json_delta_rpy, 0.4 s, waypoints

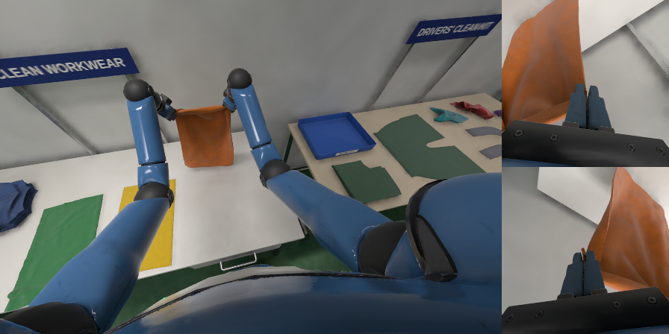R 763 -74 1263, 55 9 -83, -59 75 -31, 6. L 765 187 1263, 55 -10 -83, 60 74 31, 8. Base. Head -12 55. Camera 102 -15 1751, 56 -12 -82, -21 -98 0

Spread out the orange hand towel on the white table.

{"right": {"position": {"x": -48.6, "y": 0.7, "z": -37.7}, "rotation": {"roll": -0.8, "pitch": 3.5, "yaw": 0.5}}, "left": {"position": {"x": -48.6, "y": 0.7, "z": -38.2}, "rotation": {"roll": 1.2, "pitch": 3.6, "yaw": -0.8}, "grip": 0.09}, "base": {"forward": 0.0, "left": 0.1, "turn_left": 0.0}}
